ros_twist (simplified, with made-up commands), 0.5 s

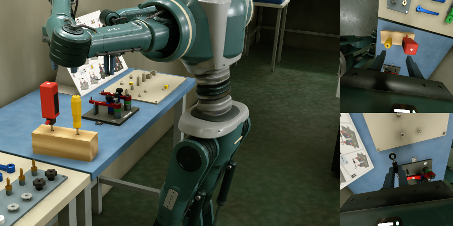R 479 -105 113, 0 0 -100, -99 -17 0, 12. L 312 330 274, 0 0 -100, 99 17 0, 56. Base. Camera -663 1384 734, 46 -80 -39, -86 -52 4

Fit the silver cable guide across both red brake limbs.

right_twist: {linear: {x: -0.057, y: 0.182, z: -0.007}, angular: {x: 0.00, y: 0.00, z: 0.00}}
right_gripper: {position: 0.000}
left_twist: {linear: {x: 0.000, y: 0.000, z: 0.000}, angular: {x: 0.00, y: 0.00, z: 0.00}}
left_gripper: {position: 0.056}
cmd_vel: {linear: {x: 0.000, y: 0.000}, angular: {z: 0.000}}
